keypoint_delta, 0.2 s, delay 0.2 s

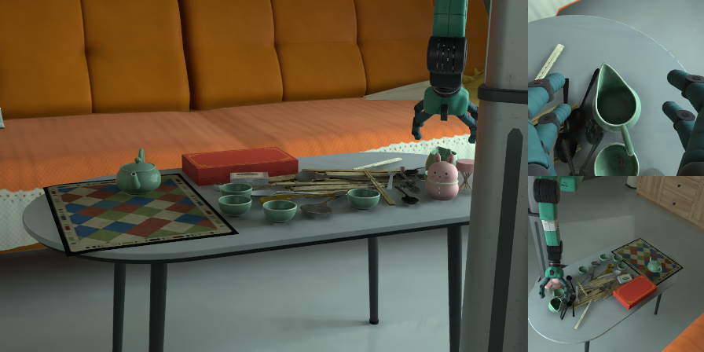R 409 372 1711, 18 75 64, 96 0 -28, 100, tips 18 -58 147, 18 58 146, -18 59 147, -18 -59 147. Camera 481, 0 27 96, 100 0 0

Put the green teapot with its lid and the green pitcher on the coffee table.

R500556500510501497490501502t500504501i500490501m500490501r500511501
